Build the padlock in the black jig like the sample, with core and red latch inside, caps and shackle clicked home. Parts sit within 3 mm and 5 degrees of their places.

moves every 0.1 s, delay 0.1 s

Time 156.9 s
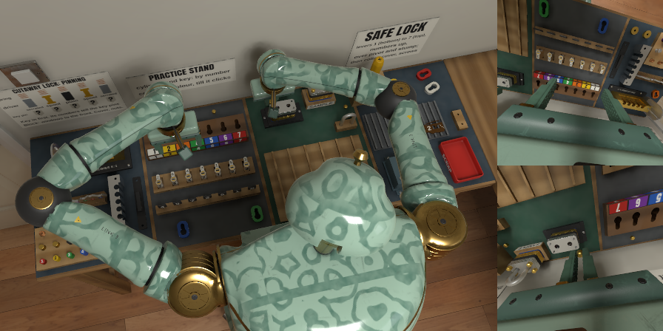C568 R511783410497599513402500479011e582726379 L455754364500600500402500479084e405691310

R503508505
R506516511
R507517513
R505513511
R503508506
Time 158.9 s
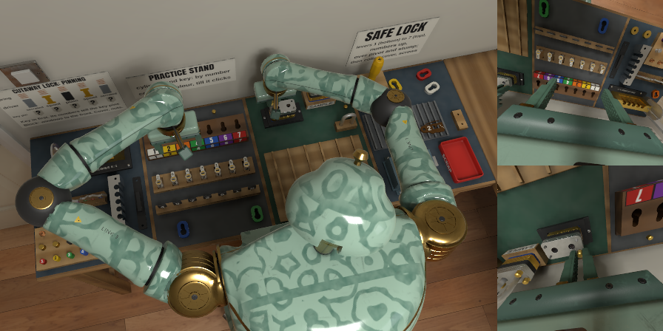C568 R513796416497599514402500480011e581734378 L455754363500600500402500479084e405691310

hold
hold
R500502499
R500505499
R500506500
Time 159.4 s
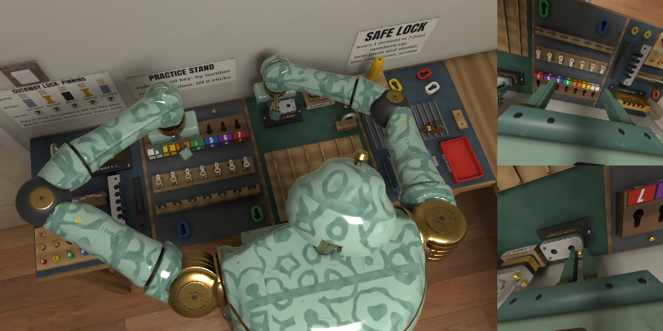C568 R513797416497599515402500480011e581734378 L455754363500600500402500479084e405691310

R500509500
R500511500
R500513499
hold
hold
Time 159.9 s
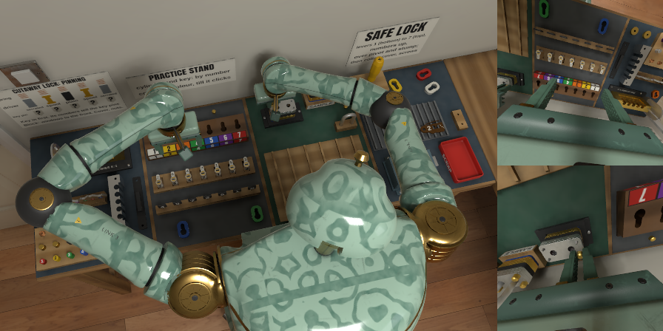C568 R513798416497599515402500481011e581735378 L455754363500600500402500479084e405691311

R500507499
R500504499
R500501500
R500498500
hold
hold
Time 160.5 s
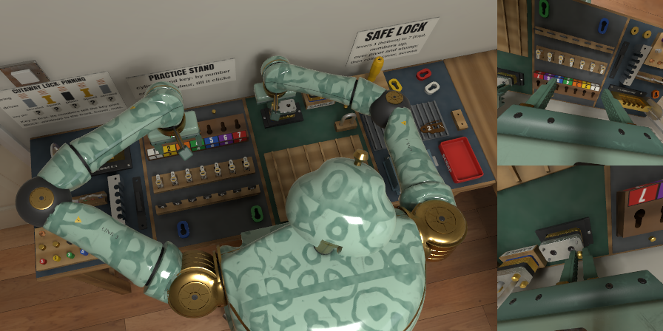C568 R513797416497599514402500480011e581735378 L455754363500600500402500479084e405691310

hold
R499498499500500500510
R500499499500500500509
hold
hold
